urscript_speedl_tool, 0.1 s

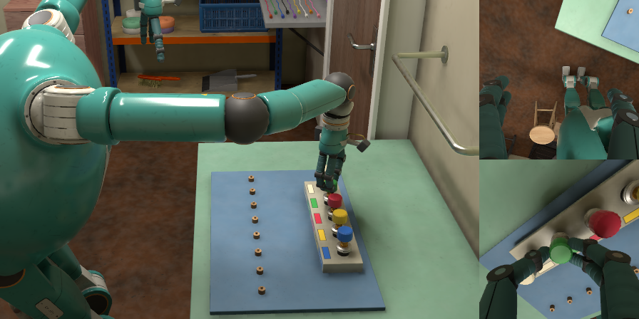R 211 785 1302, 0 100 0, -50 1 -86, 21, tips 0 -19 144, 12 19 146, -12 19 146. L -224 568 1619, 0 100 0, 33 0 -94, 126, tips 0 75 145, 12 -74 147, -12 -74 147. Base. Camera 880, 0 49 87, 100 0 0

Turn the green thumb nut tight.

speedl(in_tool([0.006, 0.000, -0.001, 0.00, 0.00, 1.97]), a=5) # right
rq_move(242) # right
set_thumb([0.000, 0.000, 0.000]) # right
set_index([0.000, 0.000, 0.000]) # right
set_middle([0.000, 0.000, 0.000]) # right
speedl(in_tool([0.000, 0.000, 0.000, 0.00, 0.00, 0.00]), a=5) # left
rq_move(0) # left
set_thumb([0.000, 0.000, 0.000]) # left
set_index([0.000, 0.000, 0.000]) # left
set_middle([0.000, 0.000, 0.000]) # left
set_base([0.000, 0.000, 0.00])
